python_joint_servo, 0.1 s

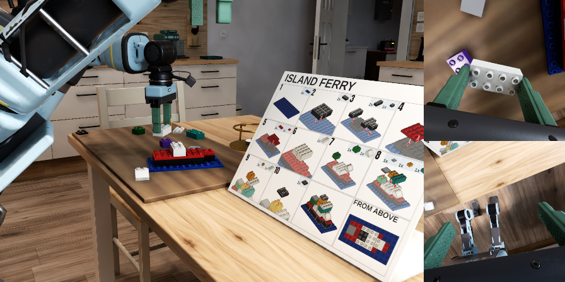R joints 167 39 -85 97 128 -115 68, 419 -199 371, 0 0 -100, 0 -100 0, 110. L joints 139 65 -97 117 97 -92 15, 466 318 88, 0 0 -100, -61 -80 0, 62. Torso joints 263. Base. Camera 190 -823 341, 34 91 -25, 94 -35 0
right.servo_j([2.912, 0.687, -1.478, 1.687, 2.238, -2.008, 1.181])
right.gripper.move(0.110)
left.servo_j([2.426, 1.131, -1.698, 2.039, 1.697, -1.604, 0.254])
left.gripper.move(0.062)
torso.move(0.263)
base.move(0.000, 0.000, 0.000)

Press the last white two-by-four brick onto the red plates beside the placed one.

left.servo_j([2.450, 0.952, -1.700, 1.986, 1.745, -1.584, 0.586])
left.gripper.move(0.052)
